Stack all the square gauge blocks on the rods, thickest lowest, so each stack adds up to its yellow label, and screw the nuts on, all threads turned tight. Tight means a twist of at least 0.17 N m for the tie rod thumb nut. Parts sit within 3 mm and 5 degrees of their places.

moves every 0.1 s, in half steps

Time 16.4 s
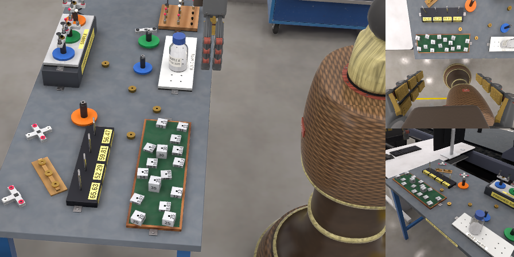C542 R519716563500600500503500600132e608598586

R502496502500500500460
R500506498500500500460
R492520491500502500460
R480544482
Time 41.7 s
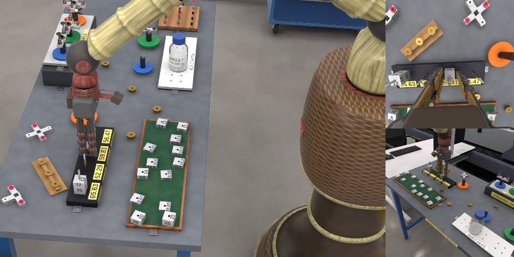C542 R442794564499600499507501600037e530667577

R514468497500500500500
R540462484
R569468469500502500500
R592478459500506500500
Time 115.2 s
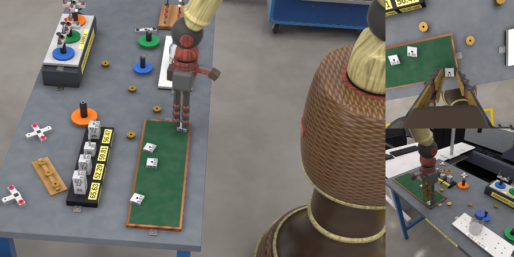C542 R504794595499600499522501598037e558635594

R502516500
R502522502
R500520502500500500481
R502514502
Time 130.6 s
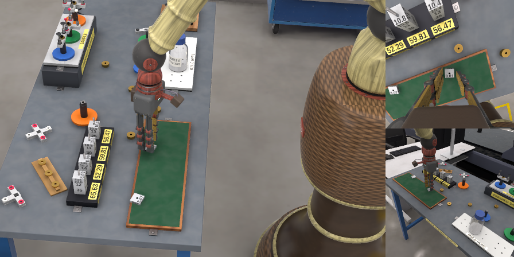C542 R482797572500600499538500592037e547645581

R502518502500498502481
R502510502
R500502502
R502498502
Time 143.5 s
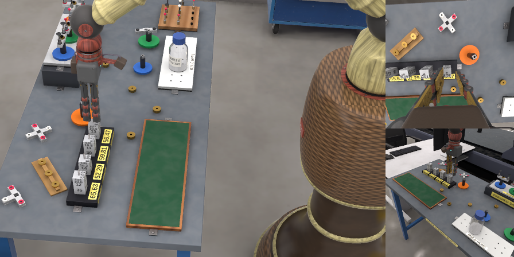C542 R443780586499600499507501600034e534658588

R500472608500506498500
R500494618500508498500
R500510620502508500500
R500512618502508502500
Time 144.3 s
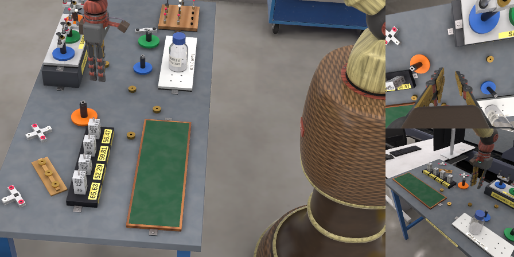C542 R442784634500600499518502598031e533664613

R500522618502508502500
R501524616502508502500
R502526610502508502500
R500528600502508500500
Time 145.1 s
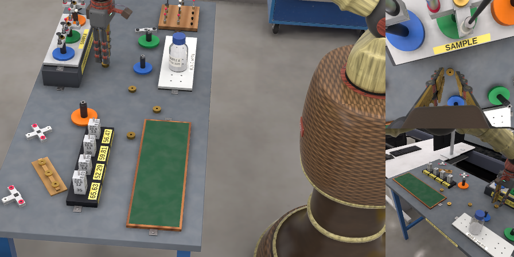C542 R442795670500600499526501597031e532684633

R503506504
hold
hold
hold
hold
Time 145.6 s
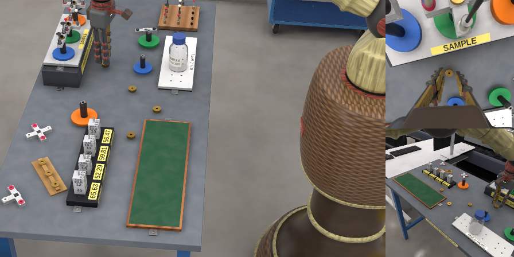C542 R442796670499600499526501597031e532685633

R504496497
R503496495
hold
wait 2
R504504497
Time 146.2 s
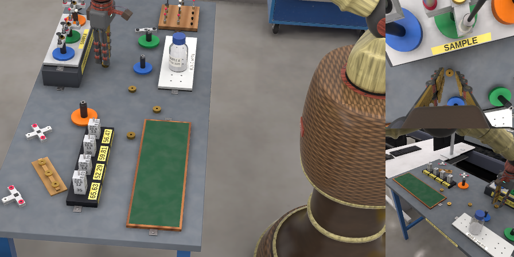C542 R442796670499600499526501597031e532685633

R504514497
R504522497
R502520498502500500483
R502512498
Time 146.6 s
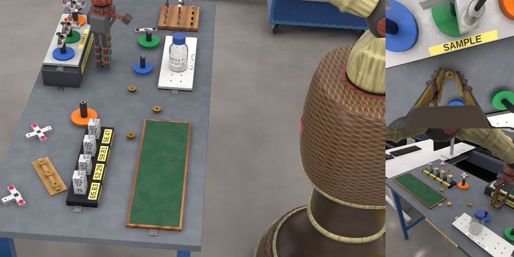C542 R442800670500600499526501596031e531689633

R502504498
R504498497
hold
hold
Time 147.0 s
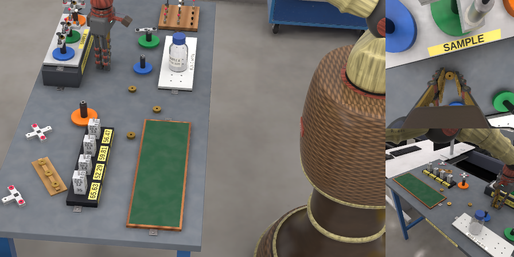C542 R442801670500600500526500596022e531689633

hold
hold
hold
R503480495500500500490
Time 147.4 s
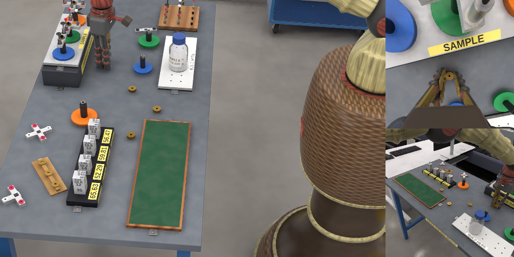C542 R442801670500600500526500597021e531689633

R506464489500496500500
R515450464500478500500
R526450438500456500500
R531456420500430500500
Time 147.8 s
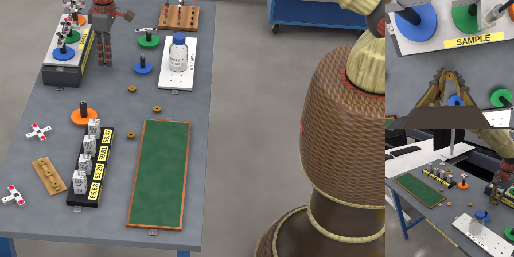C542 R444794663499600500512500599021e533678630

R531464414500410500500
R533474412500402498500
R531478412500400498500
R529478410500400498500
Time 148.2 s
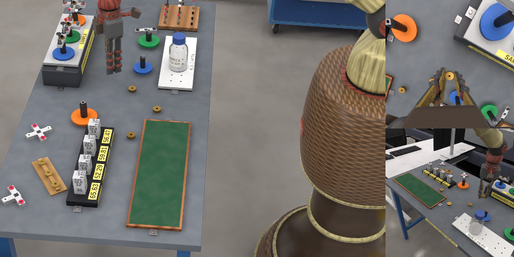C542 R450789646499600500449499586021e536664620

R524478409500400498500
R518476409500400498500
R512476408500400500500
R505476407498400500500
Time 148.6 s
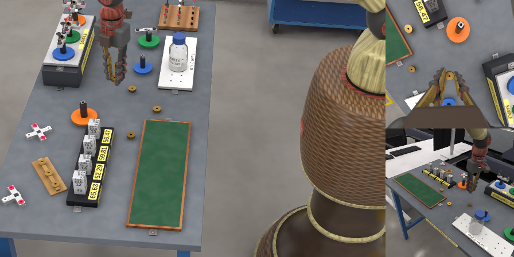C542 R453785627499600500405499532021e538656610

R500476408500402498500
R492478410500402498500
R485478409500400500500
R482478410498400500500
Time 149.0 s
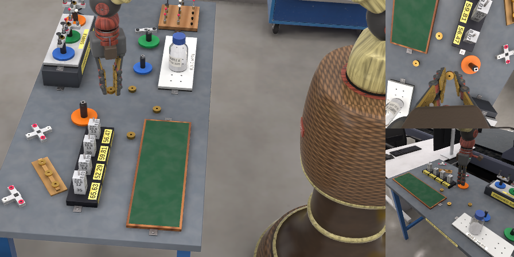C542 R452782609500600501407500464021e538653600

R478476411498400500500
R476478413500402500500
R475482417500406500500
R479488427500416500500
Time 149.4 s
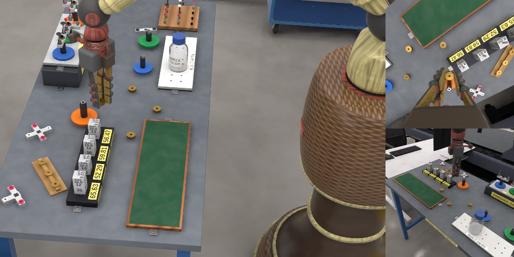C542 R446778591500600501451501413021e537654591

R484494442498432500500
R488500462498458500500
R496504478
R500504492
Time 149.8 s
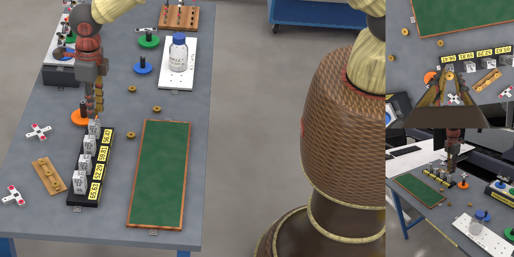C542 R444778581500600500482500402021e535657586

hold
hold
hold
hold
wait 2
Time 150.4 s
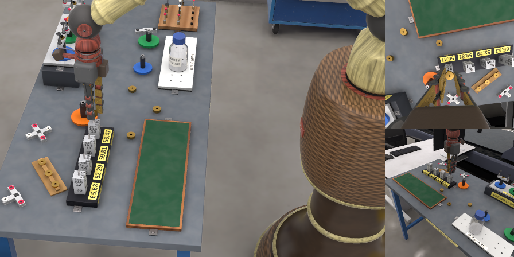C542 R443779581500600500481500402021e535657586

R501496506
hold
hold
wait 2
R502498502
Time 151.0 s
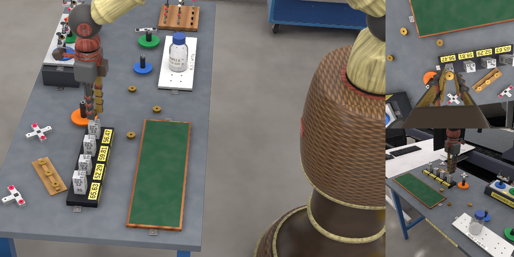C542 R443779581500600500481500402021e535657586

R503500504
R503504504
R503506504
R502508502
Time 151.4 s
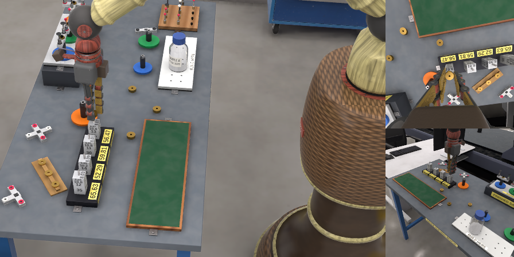C542 R443780582500600500481500402021e535658586

R502508502
R502508502
R502512502
R500516502
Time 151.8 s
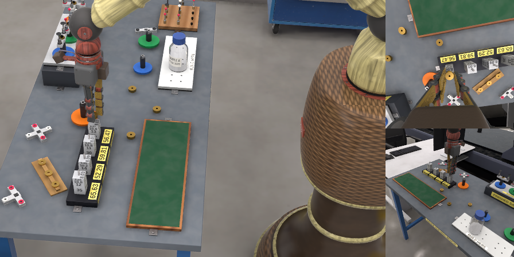C542 R443782582500600500481500402021e534660586

R500510502
hold
hold
R500496502500548502500
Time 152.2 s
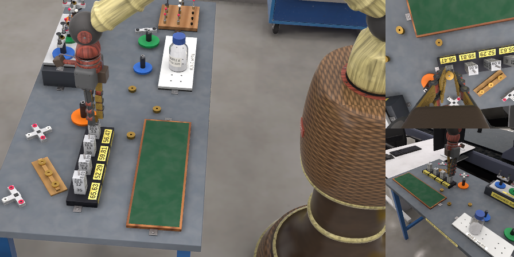C542 R443784582500600500481500402021e533661586

R500496502500598502500
R500496502500626502500
R500496502500628502500
R501496504500628502500
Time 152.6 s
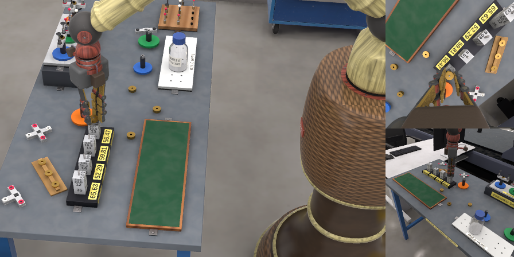C542 R443784582500600500419500442021e533661586

R501496504498628502500
R501496504498628502500
R501498504498628502500
R501498504500628500500
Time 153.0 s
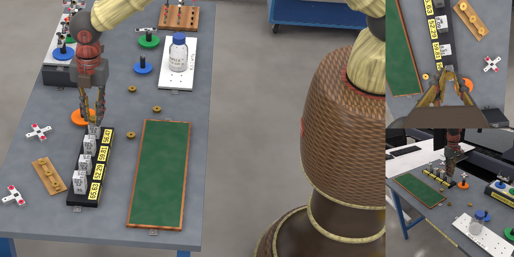C542 R443784582500600499404500527021e534661587

R503498504500628500500
R503498504500628502500
R503498504498628502500
R502498502498628502500
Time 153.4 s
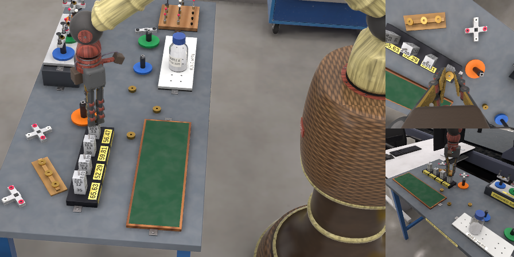C542 R443784582499600499461501592021e534660587

R502498502500628500500
R502498502500628500500
R502498502498628500500
R502498502498628502500
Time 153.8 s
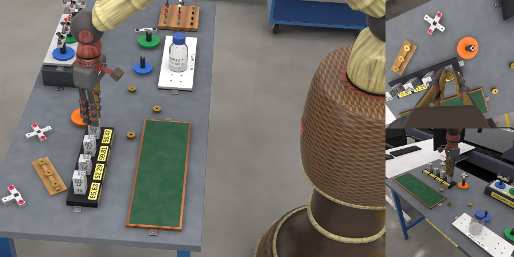C542 R443784582499600499547501588021e534660587

R502498502498628502500
R502498502498628502500
R502498502498628502500
R500498502498628502500
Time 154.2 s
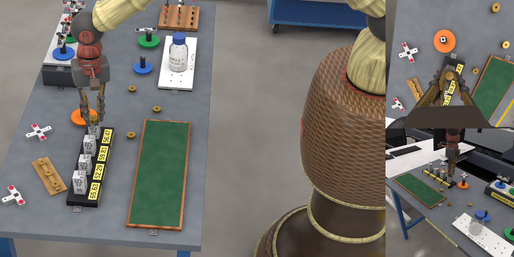C542 R444784582499600500598501518021e534660587

R500498502498628502500
R500498502498630502500
R500498502498630502510
R500498502500628502509
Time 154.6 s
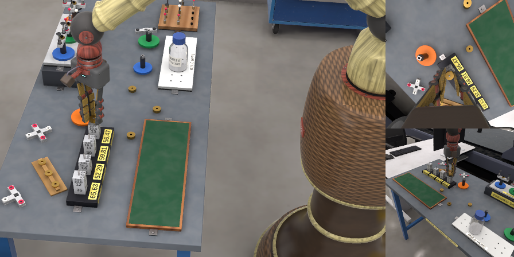C542 R444784582499600500575500434021e534660587

R500498502500620502500
R500498502500578502500
R500498502500532502500
hold
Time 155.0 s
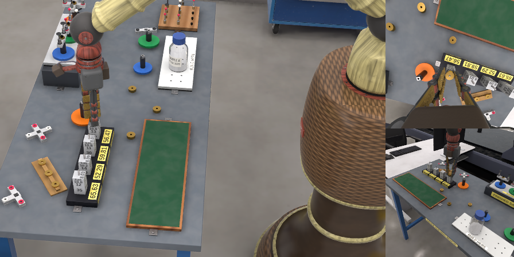C542 R443784582499600500528500404028e534661586

hold
hold
hold
hold
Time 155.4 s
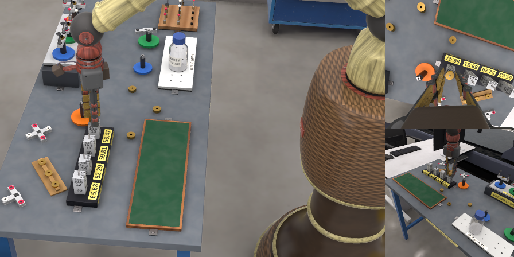C542 R443784582499600500528501404030e534660586

hold
R503498504500450500500
R503496504500402500500
R503496504500374500500
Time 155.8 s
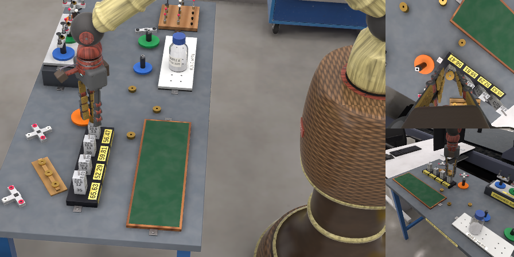C542 R443784582499600500565501424030e534660586

R502496502500372500500
R504498501500372500500
R502496502500372500500
R503496504500372500500
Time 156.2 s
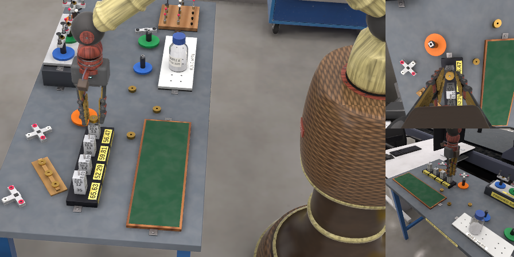C542 R443784582498600499600502504030e534660587

R503496504502372500500
R503498504502372500500
R502496502500372500500
R502496502500372500500
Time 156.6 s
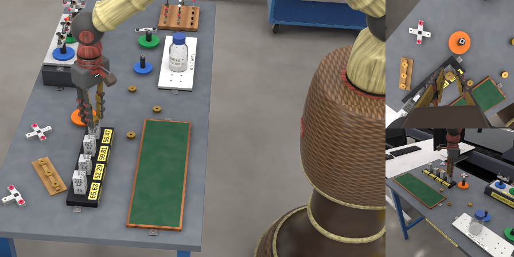C542 R443784582499600499559502581030e534660587

R502496502500372500500
R502496502500372500500
R500496502500372500500
R500496502500372500500
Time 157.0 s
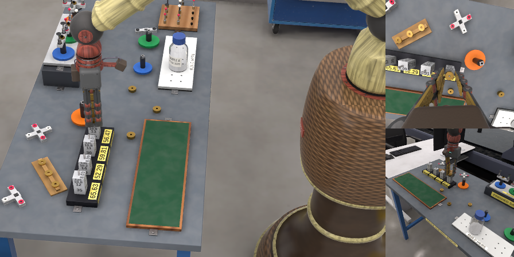C542 R443784582500600499474501597030e534661587

R500496502500372502500
R500496502500372502500
R502496502500372502500
R502496500502372500500
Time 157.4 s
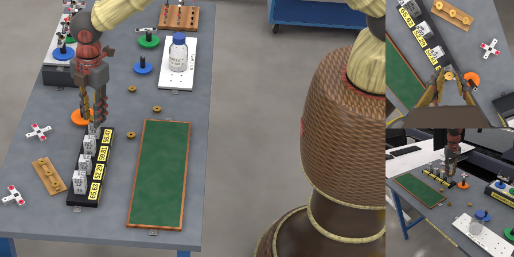C542 R443784582500600499408500540030e534661587

R502496500502372500500
R502496500500372502500
R502496502500372502500
R502496502500372500500
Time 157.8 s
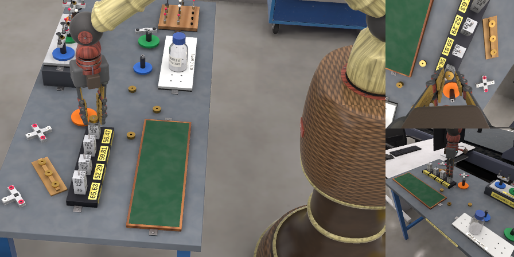C542 R443784582499600500411499454030e534661587

R502496502500372500483
R504498501500372500500
R502496502500380502500
R504496501500422500500
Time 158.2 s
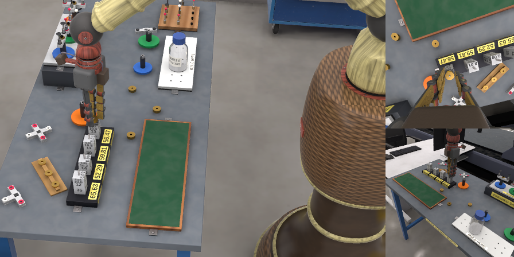C542 R443784582499600500476500403024e534661587

R502496502500468500500
hold
R502496502
hold
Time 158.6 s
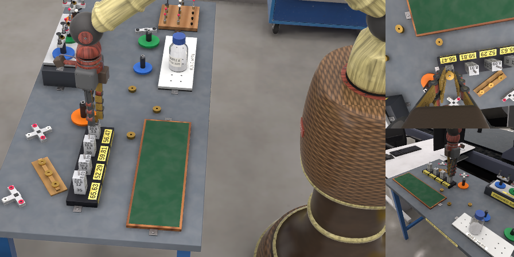C542 R443784582499600500482500402021e534661587

hold
hold
R502496502500550500500
R502496502500598500500
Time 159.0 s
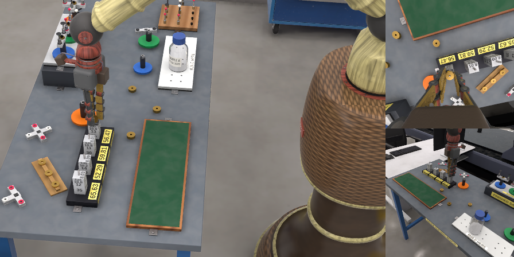C542 R443784582500600500461500408021e534661587

R502496502500626500490
R502496502498628500500
R500496502498628500500
R500496502498628500500
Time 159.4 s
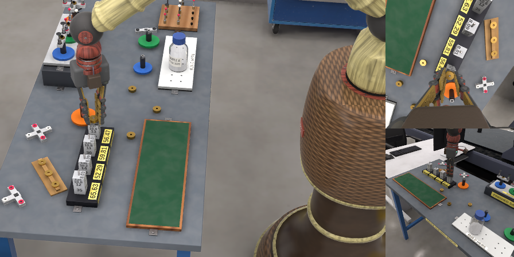C542 R443785582500600499404499472021e534661587

R500496502500628500500
R500496502500628500500
R500496502498628500500
R500496502498628500500
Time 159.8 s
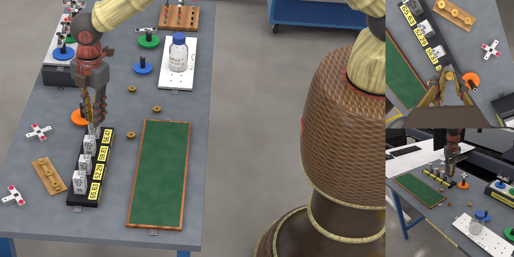C542 R444785582500600499418500557021e534661587

R500496502498628500500
R500496502498628500500
R500496502498628500500
R500496502498628500500
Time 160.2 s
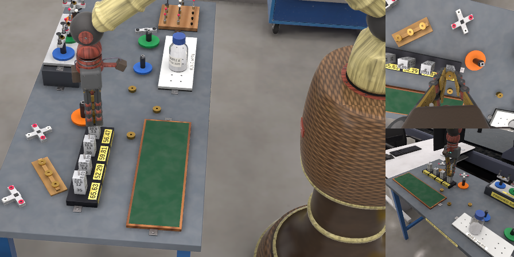C542 R444785582500600499493501600021e534661587

R500496502498628500500
R500496502498628500500
R501496504498630500500
R501496504498630502500
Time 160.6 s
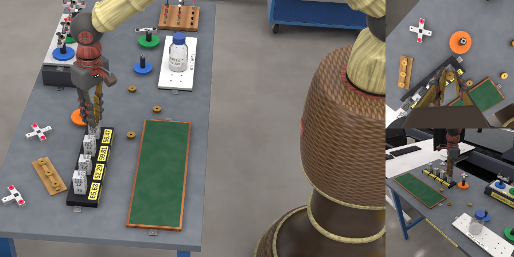C542 R444785582500600499574501567021e534661587

R503496504498628502500
R503496504500628500500
R503494504500628500500
R503494504500628500500
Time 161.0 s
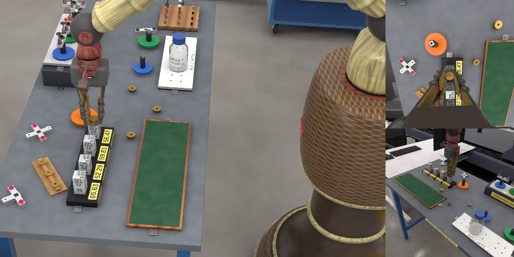C542 R443785582499600499599501485021e534661587

R502494502500628500500
R502494502500628500510
R502494502500628500509
R502494502500620500500
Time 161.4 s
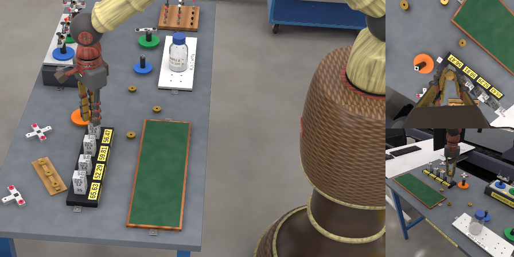C542 R443785582499600500550500414021e534661586

R502494502500580500500
Re486502501
hold
hold
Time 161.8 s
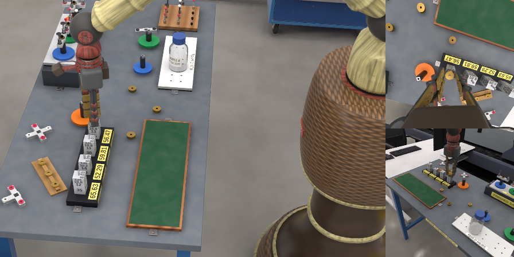C542 R443784582499600500528500404030e533660586

hold
hold
hold
R504496501500450500500
R505496503500402502500
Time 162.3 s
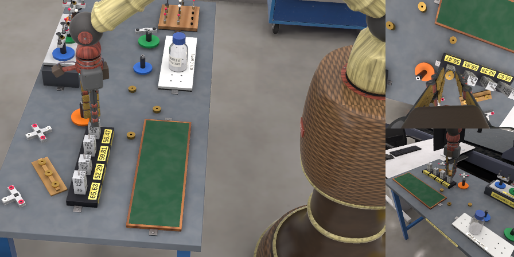C542 R443784582500600500538500408030e533660586

R503496504500374502500
R503496504500372500500
R502496502500372500500
R502498502500372500500
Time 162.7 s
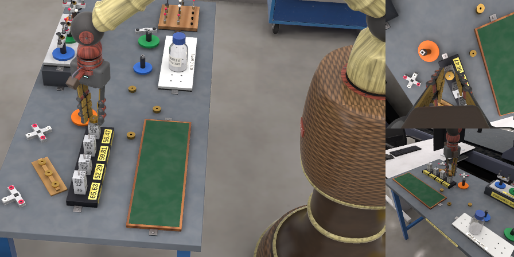C542 R444784582499600500596501471030e534660587

R502496502500372500500
R503496504500372500500
R503496504500372500500
R503496504500372500500
